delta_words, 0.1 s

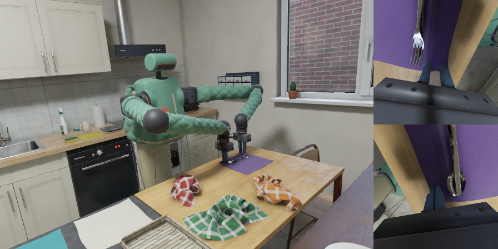R 188 564 1362, 0 100 1, 63 0 -78, 2. L 322 552 1471, 1 100 0, -63 1 77, 22. Base. Camera 707, -2 23 97, 100 8 0

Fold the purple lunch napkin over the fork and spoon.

R left 1 down 3 near 1 tipaway 0 close 2 L right 4 up 5 away 3 tipaway 0 open 7 B500500500
